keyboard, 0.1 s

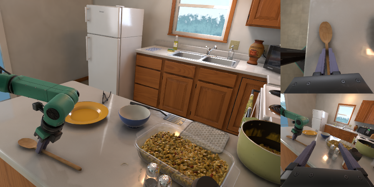R -7 293 229, 4 7 100, 99 -12 -3, 80. L -323 484 562, -44 87 21, 43 0 90, 9. Camera 498, 3 39 92, 100 -8 0

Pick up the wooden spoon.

L> d1 r6 x9
